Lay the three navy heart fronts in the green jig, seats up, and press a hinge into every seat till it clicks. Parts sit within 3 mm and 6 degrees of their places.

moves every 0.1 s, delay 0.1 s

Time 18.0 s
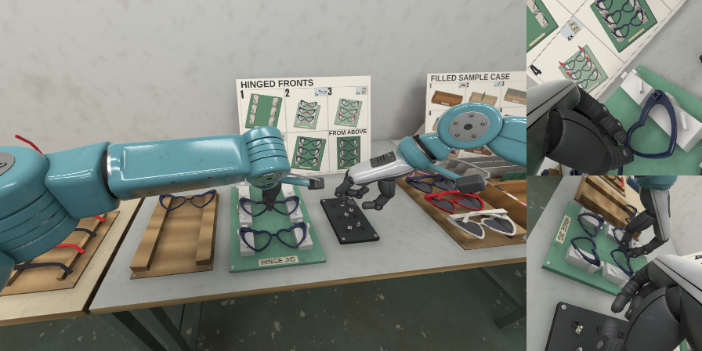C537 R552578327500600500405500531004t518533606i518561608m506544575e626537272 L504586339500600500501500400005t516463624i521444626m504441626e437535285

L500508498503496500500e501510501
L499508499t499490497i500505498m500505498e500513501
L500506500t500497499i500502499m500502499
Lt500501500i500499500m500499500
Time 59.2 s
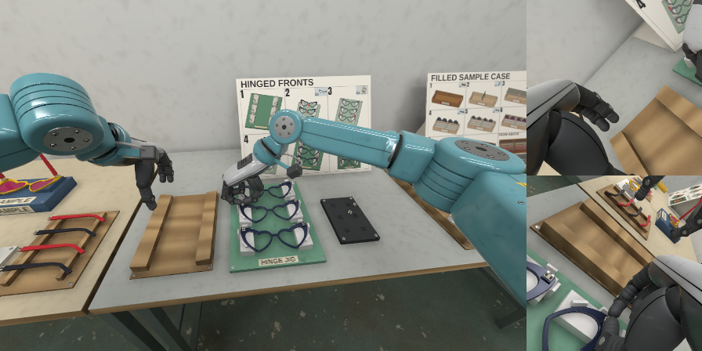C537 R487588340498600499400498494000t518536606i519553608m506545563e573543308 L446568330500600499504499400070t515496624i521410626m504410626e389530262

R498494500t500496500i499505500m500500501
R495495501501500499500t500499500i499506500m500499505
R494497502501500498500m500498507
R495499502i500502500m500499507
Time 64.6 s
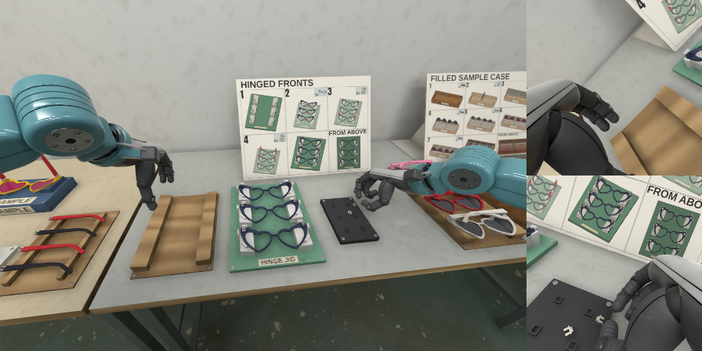C537 R563592344456590495494503600005t518533606i518561607m507543574e630542264 L446569331500600499504499400070t515496624i521410626m504410626e389531262

R494507501
R496507500
R498505500
R500503500
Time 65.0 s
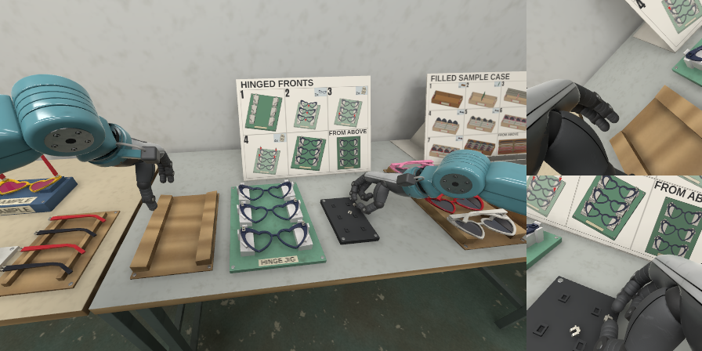C537 R561594344456590495494503600005t518533606i518561607m507543574e629543265 L446569331500600499504499400070t515496624i521410626m504410626e389530262

R500502500
R500502500
hold
Ri500500501
Rt500502500i500498501
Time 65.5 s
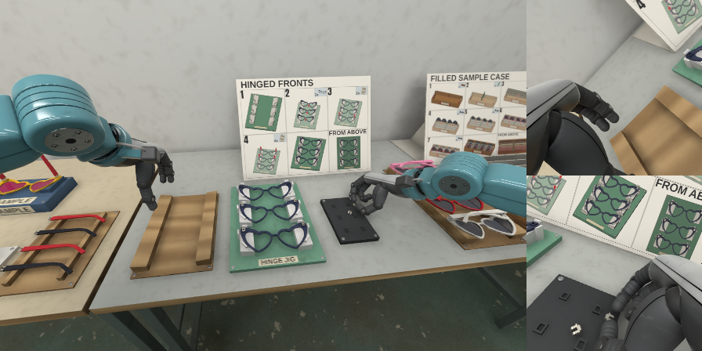C537 R561595344456590495494502600004t518533606i518561607m507543574e629543266 L446569331500600499504499400070t515496624i521410626m504410626e389531262

Rt500504500i500496501
Rt500504500i500495500
Rt500503500i500495500
Rt500502500i501495500
Ri501496500
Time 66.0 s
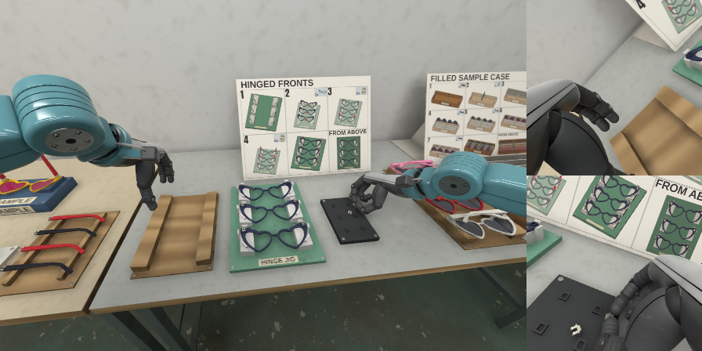C537 R561595344456590495494502600000t518537606i519556608m507543574e629543266 L446569331500600499504499400070t515496624i521410626m504410626e389531262

Rt500499499i500499499
Rt500501498i500497498m500500498
Rt500503497i500497497m500500497
Rt501505498i501496498m500500497
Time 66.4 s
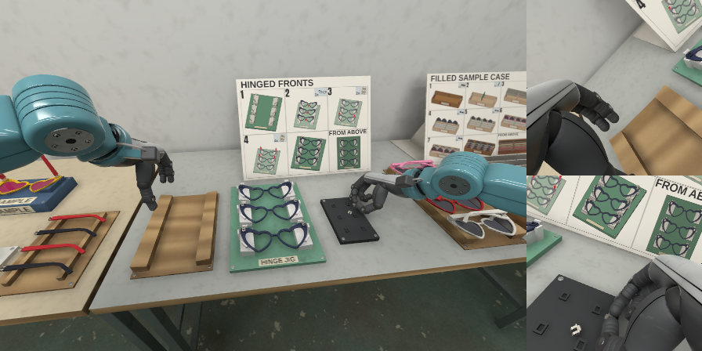C537 R561595344456590495494503600000t518536606i519555607m507543574e629543266 L446569331500600499504499400070t515496624i521410626m504410626e389531262

R500500500500500499500i501495498m500500497
R499497499502499495500t500504499i500497499m500500497
R498494498504497490500t500503499m500500497
R497492496506496487500t500502499m500500497
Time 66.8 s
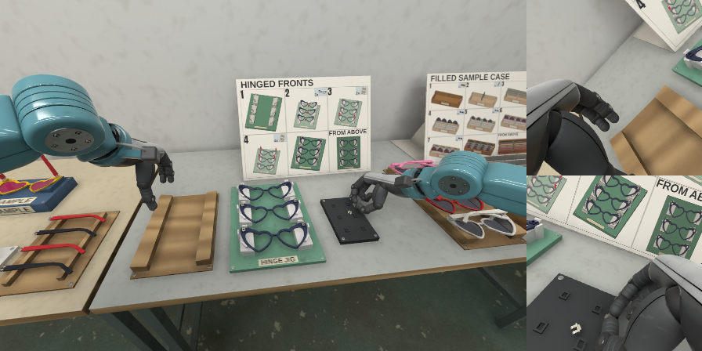C537 R561595344459591495493502600000t518536606i519555608m507543570e629543266 L446569331500600499504499400070t515496624i521410626m504410626e389531262

R496493495506496484500i500498499
R495494494506496483500m500501499
R495495493507496483500
R495496493507496483500e496495509
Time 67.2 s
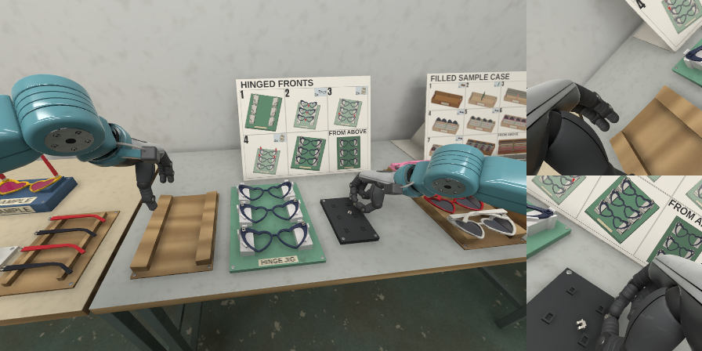C537 R560592342480598502487496599000t518536606i519555608m507544567e628542268 L446569331500600499504499400070t515496624i521410626m504410626e389530262

R495497492507496483500t500503499i501497499
R495498492507496483500
R495500492506496483500t500502499
R495500492506496483500
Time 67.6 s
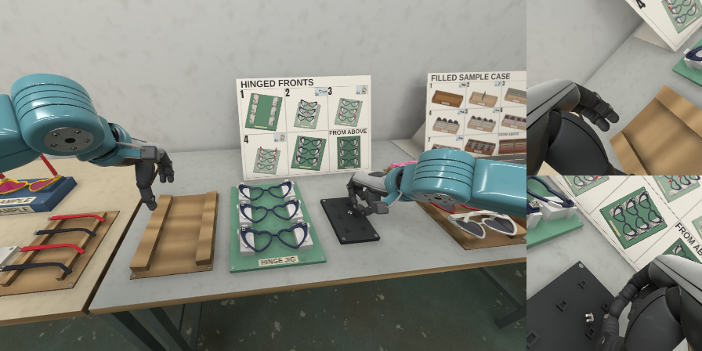C537 R559591339504599512479489597000t518536606i519554608m507544567e626541272 L446568330500600499504499400070t515496624i521410626m504410626e389530262

R495500492506495483500
R495500492507495483500
R495501492507496483500
R495501491506496483500
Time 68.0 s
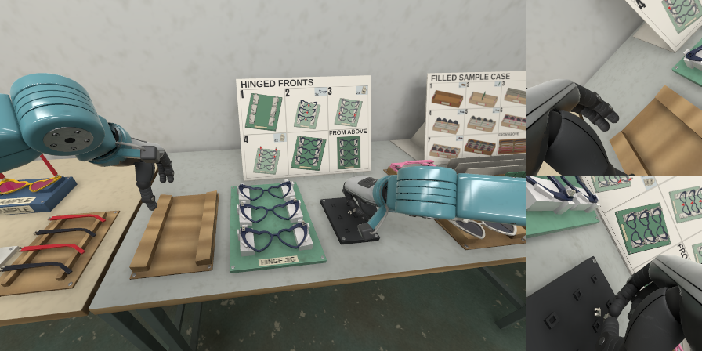C537 R558590336527594522470486594000t518536606i519554608m507544567e622541278 L446568330500600499504499400070t515496624i521410626m504410626e389530262

R496501491506496483500
R496502492507496483500
R495502492507496483500e482501519
R495502492506496483500
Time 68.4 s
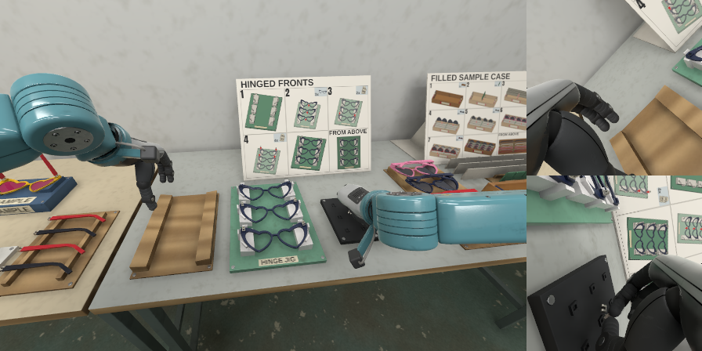C537 R557590333549580535460486590000t518536606i519554608m507544567e614543287 L446568330500600499504499400070t515496624i521410626m504410626e389530262

R496502492506496483500
R497503492507496483500
R496503491507496484500
R495503491506496484500e478502517
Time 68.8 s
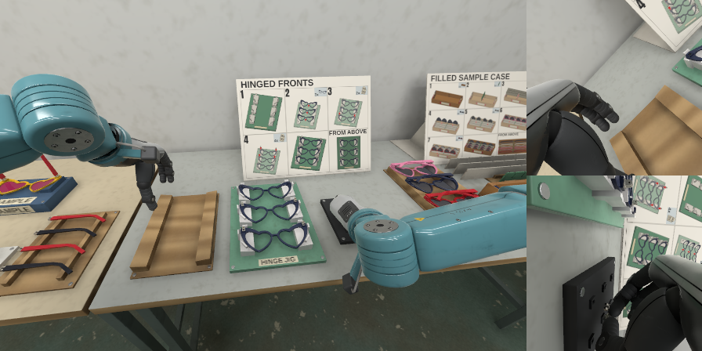C537 R556591330563564544452488587000t518536606i519554608m507544567e608544292 L446569331500600499504499400070t515496624i521410626m504410626e389530262

R494504491505496485500t500503499i500497498e465479523
R493505492504495486500e441445529
R498501495505497486500t500504498i500496497m500500499e427433525
R503498498505499488500m500500498e436452513
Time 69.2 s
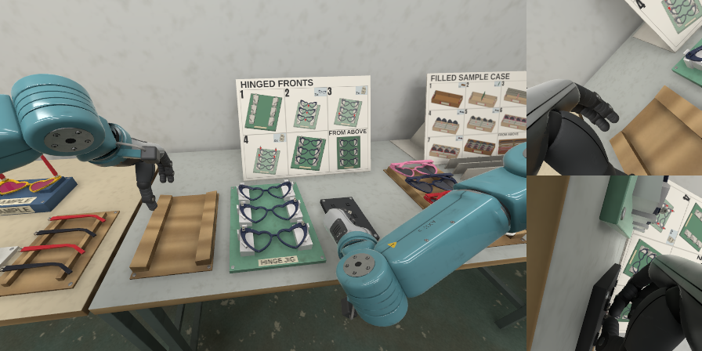C537 R553592327571545554443492582000t518536607i519554608m507544567e592535302 L446569331500600499504499400070t515496624i521410626m504410626e389530262

R503499499502500493500t501505497i501495497m500500497
R501500500500501498500t501506497
Rt501505497m500501498
Rt500503498i500497498
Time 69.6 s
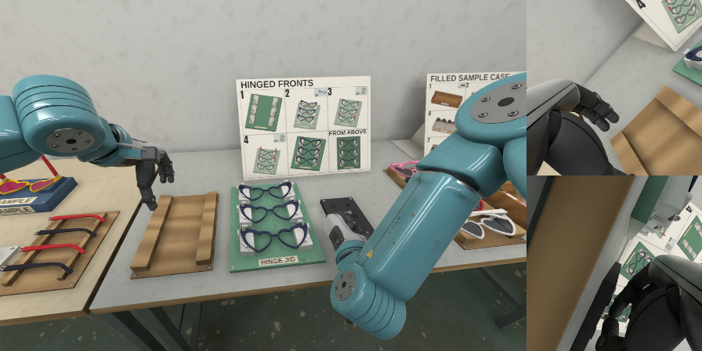C537 R555591327575534556442495581000t518536606i519554608m507544564e576523306 L446569331500600499504499400070t515496624i521410626m504410626e389531262

Rt500502499m500500501
Rm500499503
R502502501
R504503502e507505499
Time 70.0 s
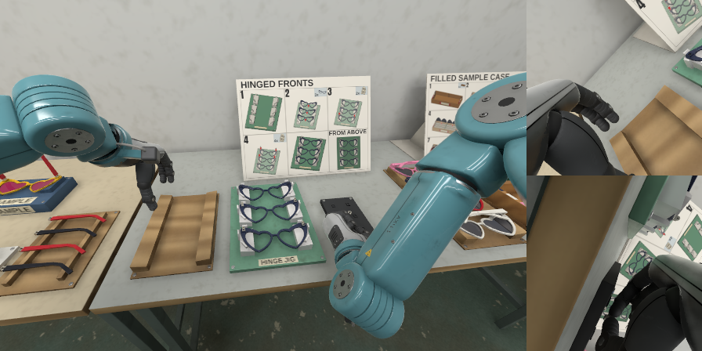C537 R555591327575534556442495581000t518536606i519554608m507544565e576523306 L446569331500600499504499400070t515496624i521410626m504410626e389531262

R505503502e509506499
R503503501
R500502501
R498501500t501503499m500500501
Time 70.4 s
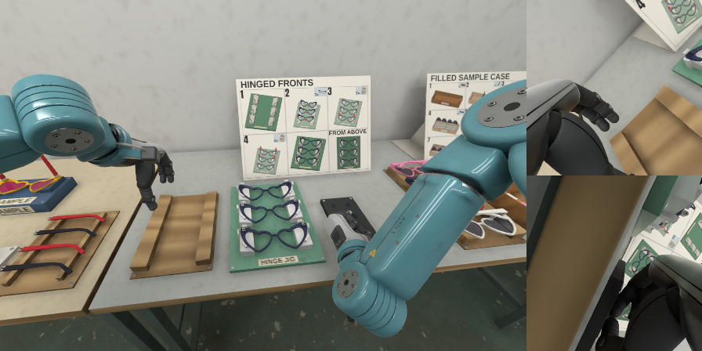C537 R556592327575534556442495581000t518536606i519554608m507544566e579524305 L446568330500600499504499400070t515496624i521410626m504410626e389530262

R498501499t501504498i501497498
R498501499m500500499e494498501
R498501499t500502499i500498499m500500499
Rt500499500i499500500
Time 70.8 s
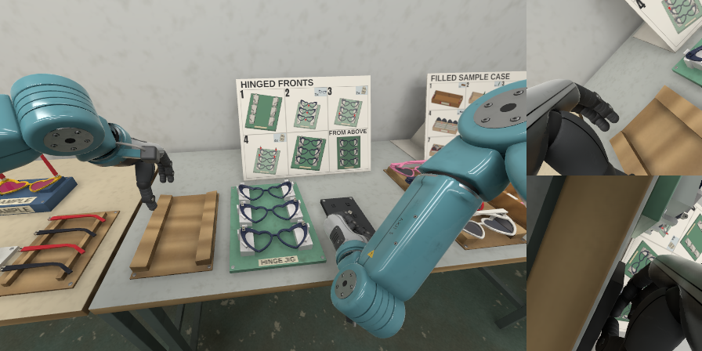C537 R555592327575534556442495581000t518536606i519554608m507544566e577524306 L446569331500600499504499400070t515496624i521410626m504410626e389530262

Ri500501500
Rt500498500i500502500
Rt500497501i499503500
Rt500496501i499504500
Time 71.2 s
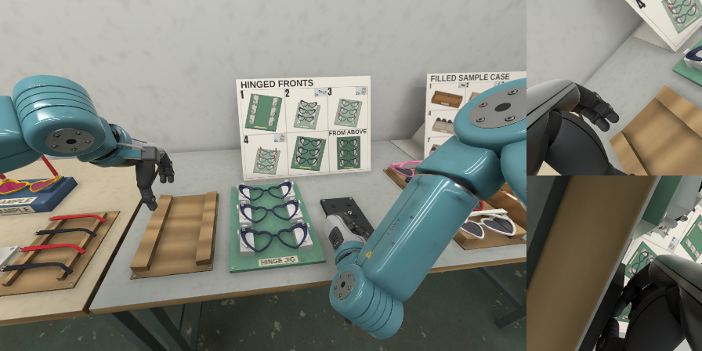C537 R555592327575534556442495581000t517535606i519555608m507544565e577524306 L446569331500600499504499400070t515496624i521410626m504410626e389531262

Rt501496500
Rt501496500
hold
hold
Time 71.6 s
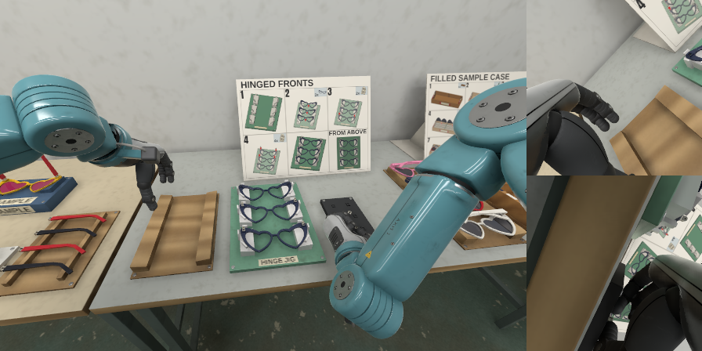C537 R555592327575534556442495581006t517530606i518559608m507544565e577524306 L446569331500600499504499400070t515496624i521410626m504410626e389531262

R499499500
R498496499i500501500m500500503e496494500
R498493498500501501500t500502500m499499509e493489499
R500491498501504503500t500503499i500498499m499500507e493488498
R500491499502508507500t500505498i501496498m500500501e495490498
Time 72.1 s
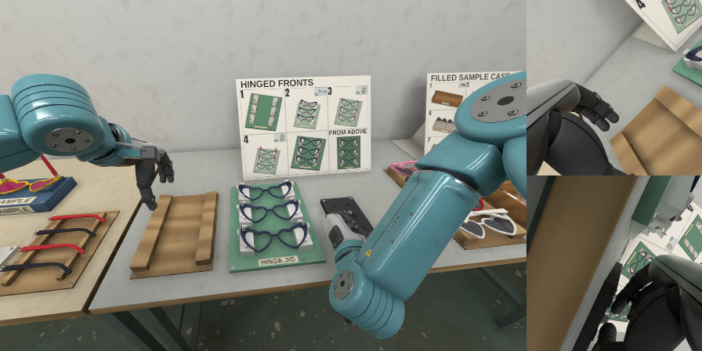C537 R554591326575535556442495582007t518530607i518560608m507543569e575522305 L446568330500600499504499400070t515496624i521410626m504410626e389530262

R500494500502511511500t500501500i500501500m500500502e498493498
R500496502502513513500t500502501m500500502e500495498
R500496502502514513500e505497499
R500496502502514513500e504500498
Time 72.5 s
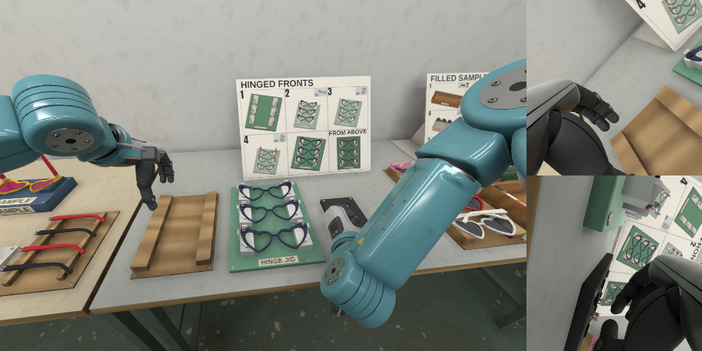C537 R555588326577544545456485589003t518533606i518559607m506543573e574519305 L446569331500600499504499400070t515496624i521410626m504410626e389531262

R500496501502514514500e507498498
R501496500502514514500e508500498
R501497500502514513500e507499498
R501497501502514513500
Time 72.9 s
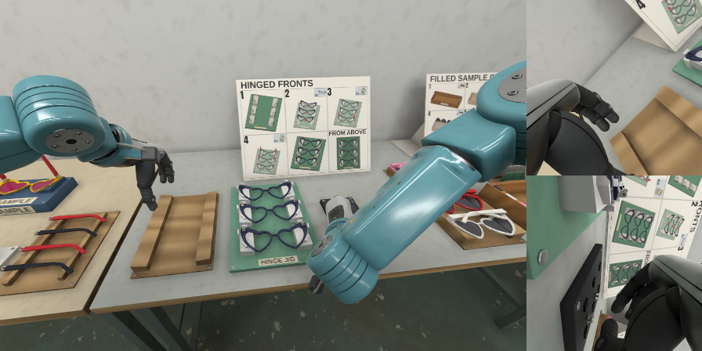C537 R555587326575559531480476595003t518534607i518560607m506543574e577518304 L446568330500600499504499400070t515496624i521410626m504410626e389530262

R501496499503513513500
R501500499502513513500e505497498
R501500501502514513500e503491497
R501498499502514513500e503489496
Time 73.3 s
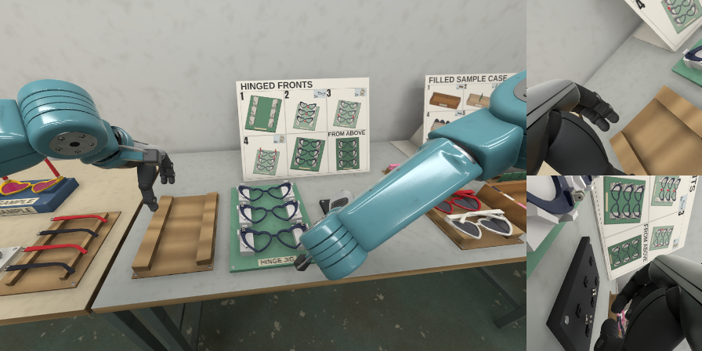C537 R555588326567572519504471596003t518534607i518560607m506543574e580519303 L446570331500600499504499400070t515496624i521410626m504410626e389531262

R501498498502514514500e504488494
R502500499502514514500
R502501500502514513500
R502501501502513513500
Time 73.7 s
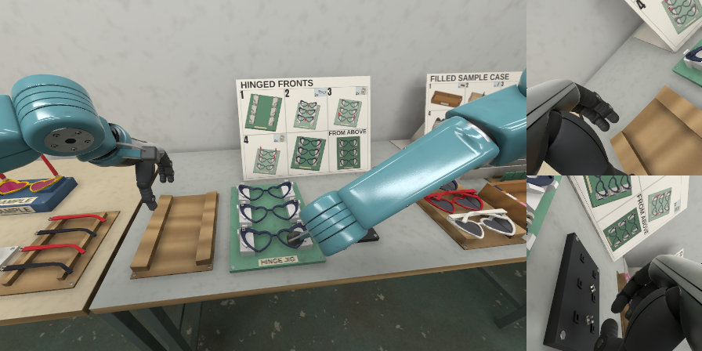C537 R555587325552585507533472590003t518534607i518560607m506543574e584515301 L446569331500600499504499400070t515496624i521410626m504410626e389531262

R502501500502513513500
R502501500502514513500
R502502501502514513500
R502502501502514513500e514503496
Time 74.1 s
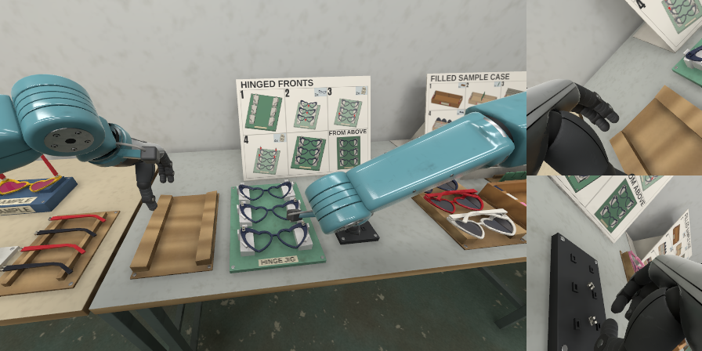C537 R555588324536593501555478581003t518534607i518560607m506543574e590517299 L446569331500600499504499400070t515496624i521410626m504410626e389531262

R502502500502514513500
R502501500502513514500
R502502500502513514500
R503502500502514513500
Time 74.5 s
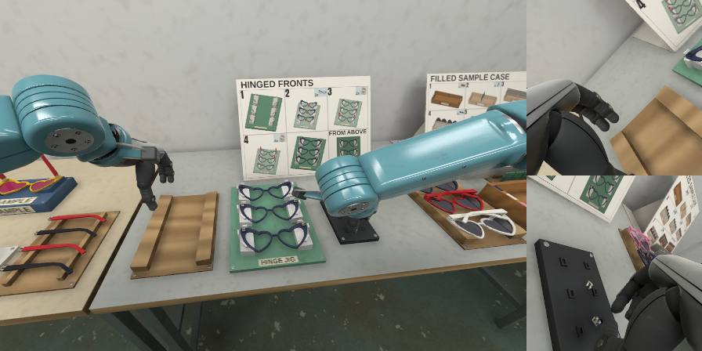C537 R555589325519598499571487569003t518534607i518560607m506543574e595519297 L446569331500600499504499400070t515496624i521410626m504410626e389531262

R502502500502514513500
R501501500502510510500
R501500500
R500500499500501501500
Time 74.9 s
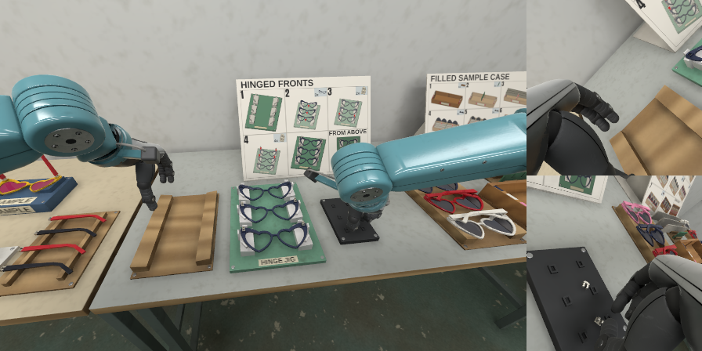C537 R555590325500600500584500554003t518534607i518560607m506543574e601521294 L446569331500600499504499400070t515496624i521410626m504410626e389531262

hold
R500500500
R500502501500502500500
R501505503500504500500
R501507503500504500500e495500503
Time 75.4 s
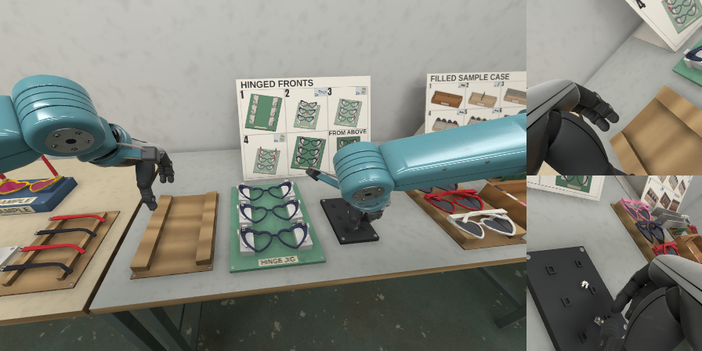C537 R555590325500600500585500553003t518534607i518560607m506543574e601522295 L446569331500600499504499400070t515496624i521410626m504410626e389531262

R500508502
R500506500
R500504500
R500503500t499505499i500496500
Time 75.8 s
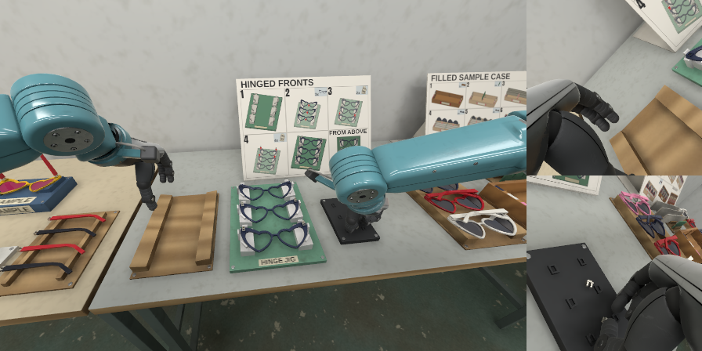C537 R555592325500600500587500550003t518534607i518560607m506543574e600522295 L446568330500600499504499400070t515496624i521410626m504410626e389530262

R500502500
Ri501495501
Rt500501500i500495500
Ri501495500
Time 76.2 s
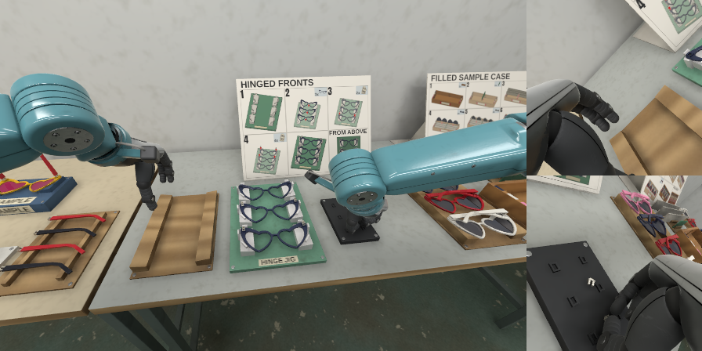C537 R555593325500600500587500550000t517538606i519557608m506543574e600522296 L446568330500600499504499400070t515496624i521410626m504410626e389530262

Rt500501500i500496499
Rt501499499i501499499
Rt501501498i501498498m500500498
Rm500500497
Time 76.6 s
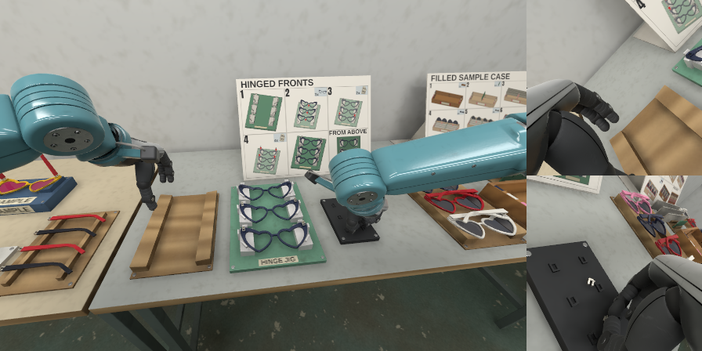C537 R555593325500600500587500550000t517538606i519553608m506543574e600522296 L446568330500600499504499400070t515496624i521410626m504410626e389530262

Rt500503499i500497499m500500497
R500496500500498500500t500504499i500496499m500500497
R499489501500495500500i500496498m500500497
R498485502500490500500t501506497i501495497m500500497
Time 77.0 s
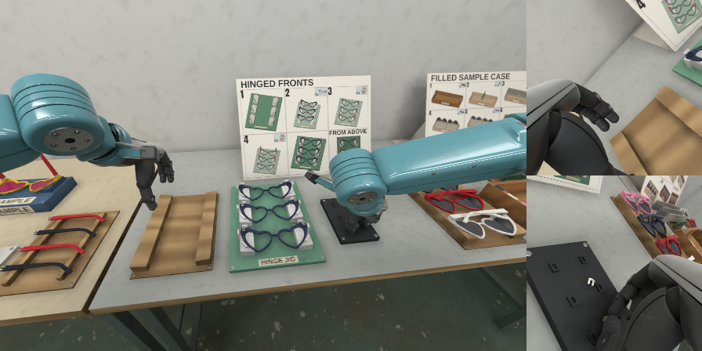C537 R555592325500600500586500552000t517538606i519553608m506543570e601521295 L446568330500600499504499400070t515496624i521410626m504410626e389530262

R497485503500485500500i501494497m500500497
R495487505500481500500m500500497
R493489507500480500500m500500497
R492491509500480500500e506495493
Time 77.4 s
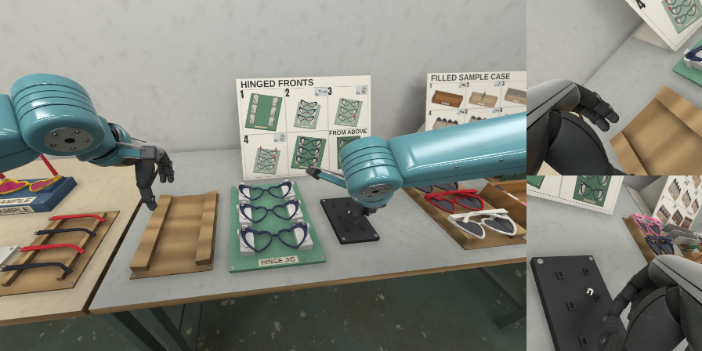C537 R554587326500600500574500567000t518538606i519552608m506544566e603520292 L446568330500600499504499400070t515496624i521410626m504410626e389530262

R491492510500481500500m500501498
R490495509500481500500
R490496510500480500500
R490498510500480500500
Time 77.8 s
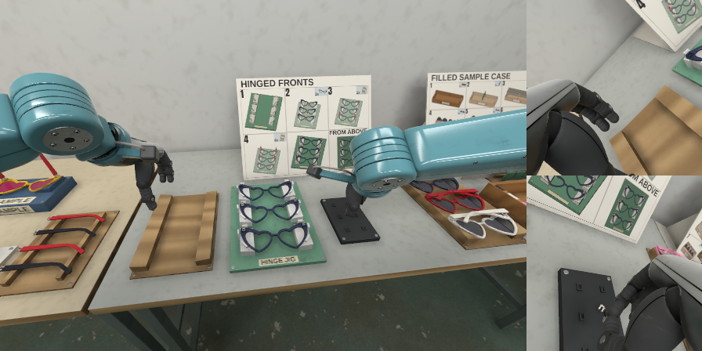C537 R550583330500600500552500585000t518538606i519552608m506544564e606518290 L446568330500600499504499400070t515496624i521410626m504410626e389530262

R490499511500481501500
R489499511500481501500
R489499511501480500500e503500497
R490500510501480500500
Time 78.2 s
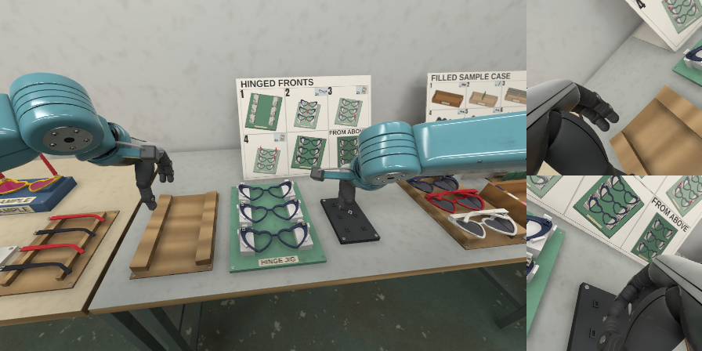C537 R545583335500600499522501598000t518538606i519552608m506545564e608520288 L446568330500600499504499400070t515496624i521410626m504410626e389530262

R490500510500481501500
R490501510500481501500
R489500511500481500500
R489500511500480500500
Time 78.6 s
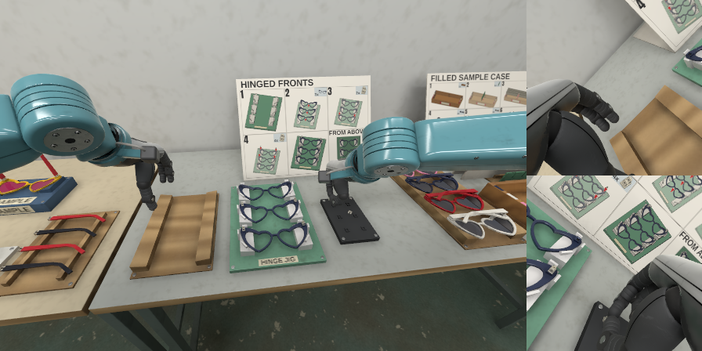C537 R541583339500600500497500600000t518538606i519552608m506545564e610521288 L446569330500600499504499400070t515496624i521410626m504410626e389530262

R489500511500480501500
R490500510500481501500
R491499510501481500500e499501502
R491500509501480500500e497500503
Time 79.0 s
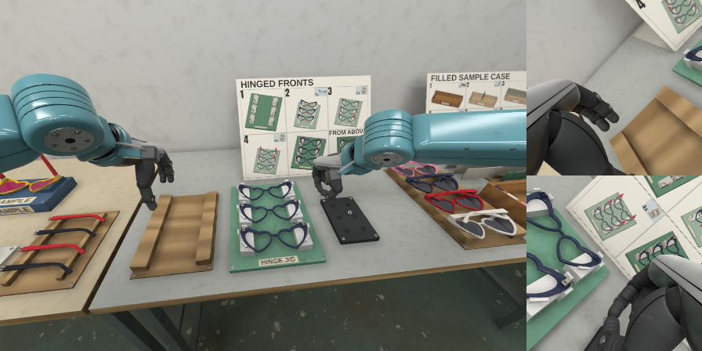C537 R537583344500600500469500595000t518538606i519552608m506545564e610523288 L446568330500600499504499400070t515496624i521410626m504410626e389530262

R491500509500480501500e497500503
R491501510500481501500
R490500510500481500500
R490500510500480500500
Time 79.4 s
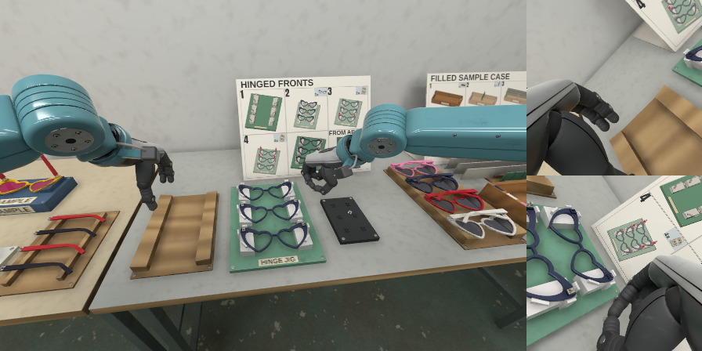C537 R532583349500600500440500580000t518538606i519552608m506545564e607523291 L446569331500600499504499400070t515496624i521410626m504410626e389530262

R491500510500480500500
R491500510500480500500
R490500509501481500500
R490500509501481500500
